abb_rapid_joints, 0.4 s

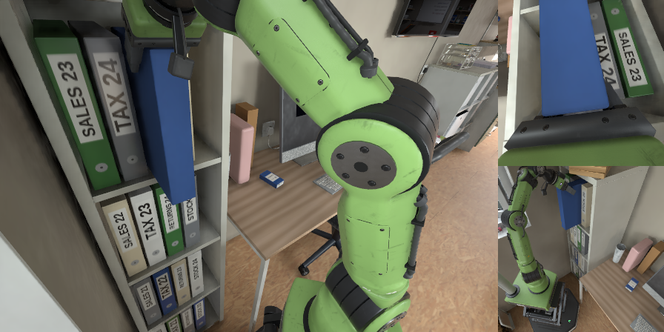R joints -32 16 -58 53 16 72 8, 442 -159 633, 53 -52 -67, 71 71 1, 59. Torso joints 182. Camera 224 244 726, 8 -82 -57, -99 -15 8
MoveAbsJ [-32.2,16.1,-58.5,53.4,16.0,72.5,8.4], vmax, fine, tool0;
g_MoveTo 58.8;
Set_torso [181.9];

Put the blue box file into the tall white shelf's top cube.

MoveAbsJ [-26.5,17.0,-54.3,51.6,13.4,72.5,10.1], vmax, fine, tool0;
g_MoveTo 72.8;
